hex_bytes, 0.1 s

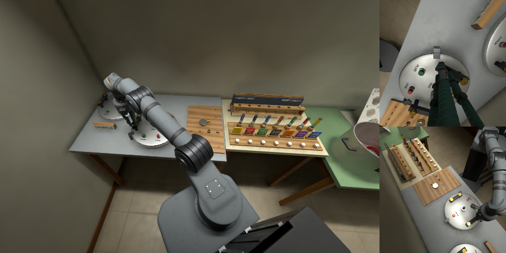R -357 713 604, 0 100 1, -94 0 33, 24. Base. Head -28 51. Camera 834, 0 78 63, 100 0 0

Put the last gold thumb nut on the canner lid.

7FE7FF82D800800800E26800800800800800
